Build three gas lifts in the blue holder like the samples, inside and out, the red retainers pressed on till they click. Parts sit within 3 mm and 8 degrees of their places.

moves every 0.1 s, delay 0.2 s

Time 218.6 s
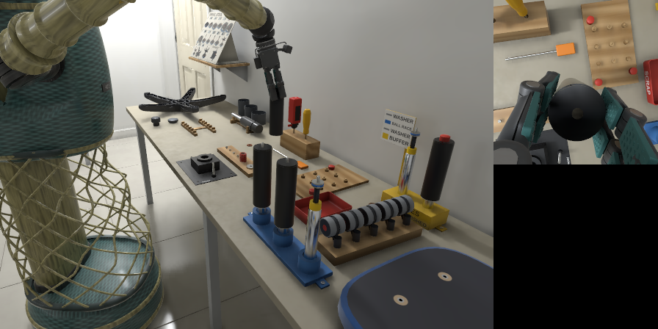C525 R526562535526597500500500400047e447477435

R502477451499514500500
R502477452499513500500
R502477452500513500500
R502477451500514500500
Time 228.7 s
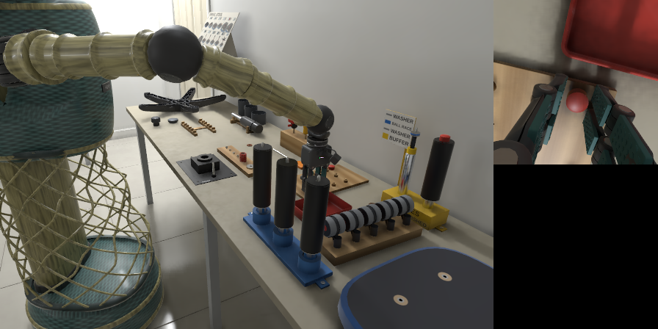C525 R555633495500600500410500457031e462523438

R500499500
hold
hold
hold
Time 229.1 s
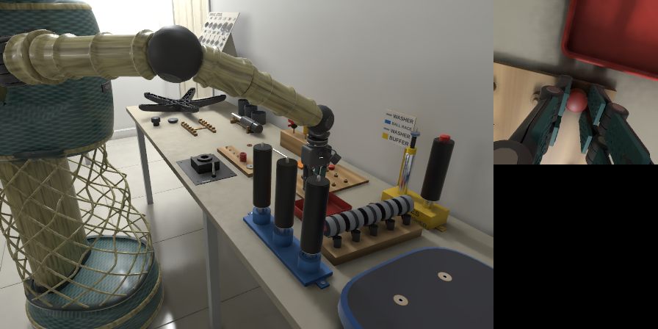C525 R555633495500600500410500457020e462523438

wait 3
R500500500
hold
R500500500
hold
hold
R499484498
R498468495
R493458487
R487456477
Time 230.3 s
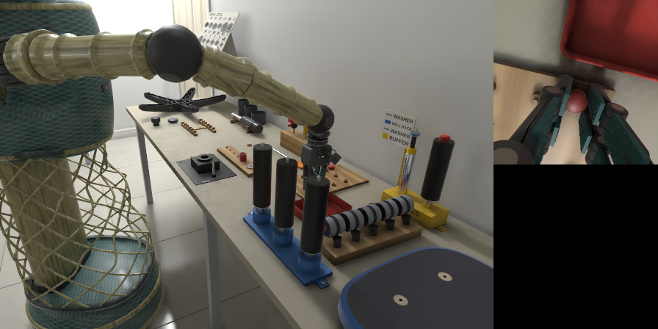C525 R555628494500600500410500457020e461518436

R485455471
R483457468
R483459467
R482460466
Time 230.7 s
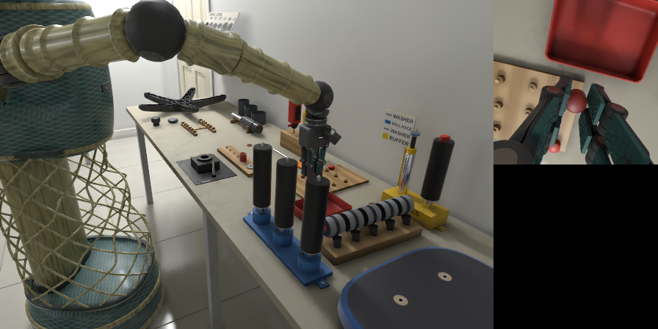C525 R549609484501600500410501457020e452506423

R482460465
R481461464
R480463463
R480465462e470490471
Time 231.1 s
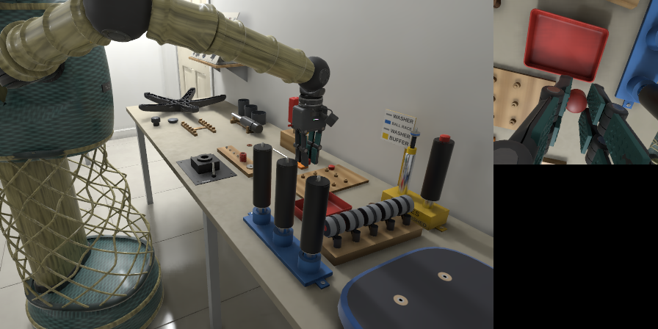C525 R541591469501600500410501457020e439496410

R479467460
R479469459
R479470459
R479475461
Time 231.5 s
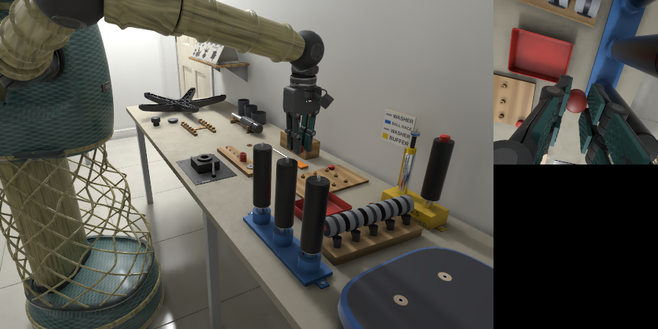C525 R532576451501600500410501457020e424492397

R483486468
R489496478
R495501489
R498500497
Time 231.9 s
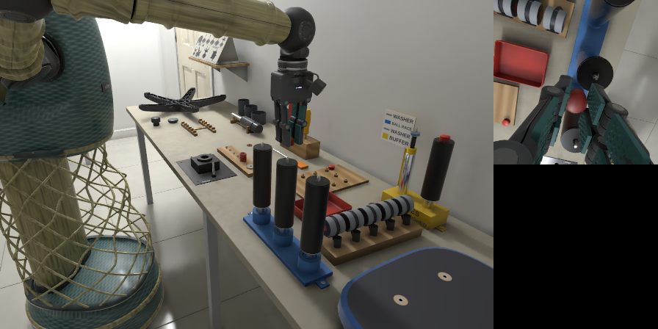C525 R524567436501600500410501457020e414491389

hold
hold
R502506494
R503512488
